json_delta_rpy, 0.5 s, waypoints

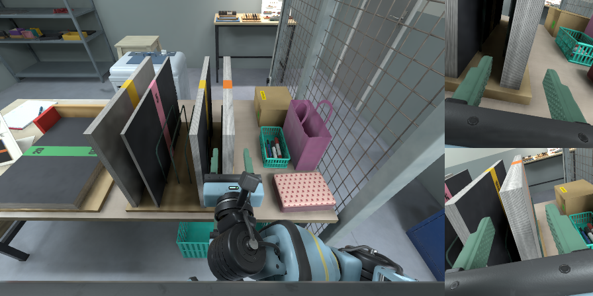R 414 -19 352, 100 1 1, 1 -100 -1, 60. L 414 -17 67, 100 0 0, 0 -100 0, 60. Base. Head 0 45. Camera 111 0 674, 71 0 -70, 0 -100 0

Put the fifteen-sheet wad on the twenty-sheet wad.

{"right": {"position": {"x": 112.3, "y": 4.5, "z": -0.5}}, "left": {"position": {"x": 114.2, "y": 0.9, "z": -0.2}}, "base": {"forward": 0.0, "left": 0.1, "turn_left": 0.0}, "head": {"pan": -0.1, "tilt": 0.0}}
